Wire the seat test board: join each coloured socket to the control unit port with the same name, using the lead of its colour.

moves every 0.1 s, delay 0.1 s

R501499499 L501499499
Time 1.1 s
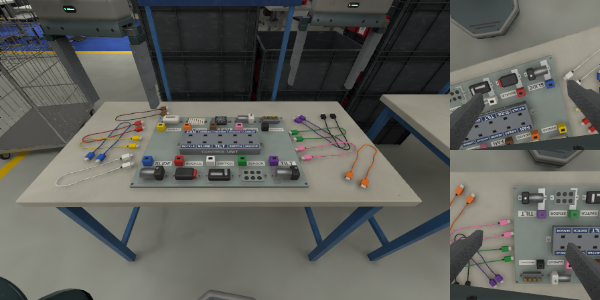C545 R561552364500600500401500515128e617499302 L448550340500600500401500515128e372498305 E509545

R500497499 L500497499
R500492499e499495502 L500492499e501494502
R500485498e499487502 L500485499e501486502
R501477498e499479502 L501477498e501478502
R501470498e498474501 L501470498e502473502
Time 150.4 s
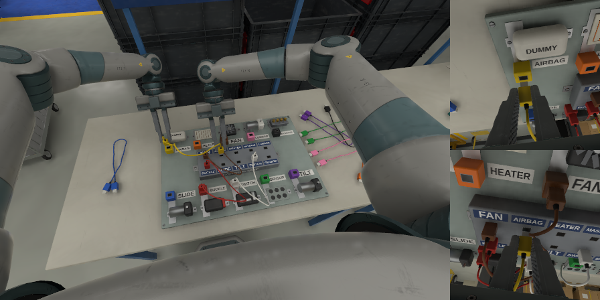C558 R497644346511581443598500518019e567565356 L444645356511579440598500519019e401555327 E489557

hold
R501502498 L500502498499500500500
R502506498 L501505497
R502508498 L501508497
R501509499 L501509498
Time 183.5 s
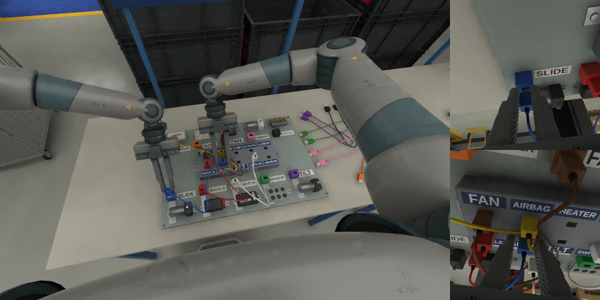C558 R500649335512583446598498519033e571565356 L453650309511578439598501519019e382550317 E489557

L501500496503500501500
L501497496509500502500
L501494496515501502500
L501491497519501503500
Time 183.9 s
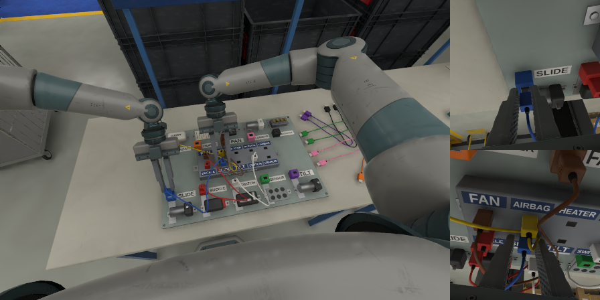C558 R500649335512583446598498519033e571565356 L453650308511580442598501519019e382549317 E489557

L501490499517500502500
L501492500512500501500
L501496500
hold
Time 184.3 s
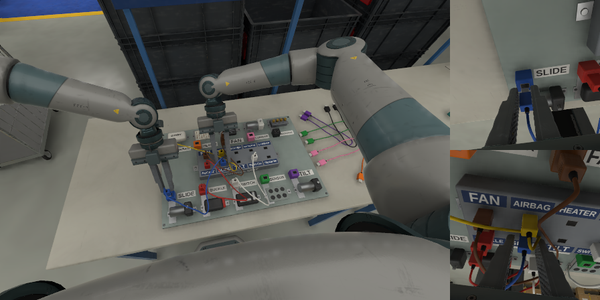C557 R500649335512583446598498519033e571565356 L453648308508590457598500519019e380540316 E489557

hold
hold
hold
R500490502 L499489500
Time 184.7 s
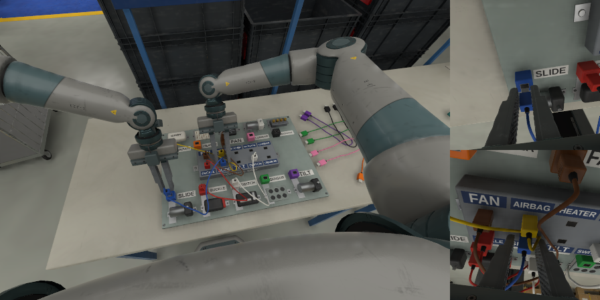C558 R500649335512583446598498519033e571565356 L453647308508591459598499518019e380540315 E489557

R499478506 L497479501501502500500
R499461511501501501500 L495473503505508501500
R498448513501503501500 L493473504509514501500
R500439512502504501500 L490477508513519501500e503470496
